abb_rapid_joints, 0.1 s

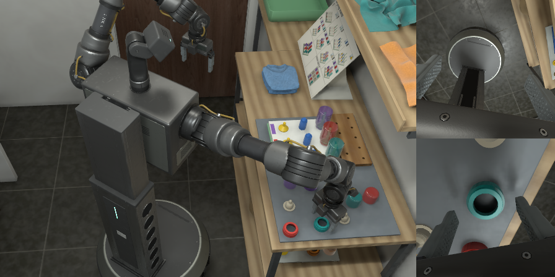R joints 33 122 -76 110 -46 13 -68, 146 -688 55, 1 0 -100, -41 -91 -1, 76. L joints 152 -4 -123 111 -31 46 -149, 387 -9 286, 0 0 -100, 0 -100 0, 110. Torso joints 674. Base. Camera -781 -737 1458, 56 32 -76, 52 -85 2
T_ROB_R: MoveAbsJ [32.9,121.8,-76.0,110.2,-45.5,13.1,-68.4], vmax, fine, tool0;
T_ROB_R: g_MoveTo 76.3;
T_ROB_L: MoveAbsJ [152.1,-4.0,-122.8,110.5,-31.1,46.0,-148.9], vmax, fine, tool0;
T_ROB_L: g_MoveTo 110.0;
Set_torso [674.2];
Set_base [0.0,0.0,0.0];

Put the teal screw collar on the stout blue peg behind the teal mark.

T_ROB_R: MoveAbsJ [32.9,120.9,-76.7,109.5,-45.0,12.6,-68.5], vmax, fine, tool0;
T_ROB_R: g_MoveTo 70.3;
T_ROB_L: MoveAbsJ [152.1,-4.0,-122.8,110.5,-31.1,46.1,-148.9], vmax, fine, tool0;
